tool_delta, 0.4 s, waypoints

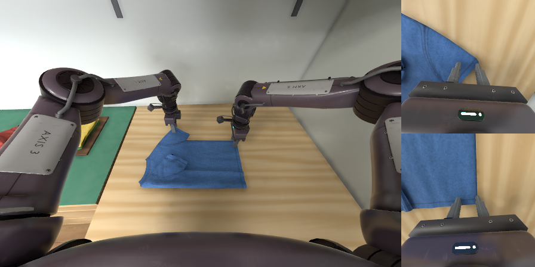R 167 541 399, 0 100 0, 1 0 100, 34. L -143 540 491, 0 100 0, 1 0 100, 34. Base. Head 0 50. Camera 1369, 0 77 64, 100 0 0

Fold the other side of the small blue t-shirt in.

R499500515500500500500 L499500517500500500500
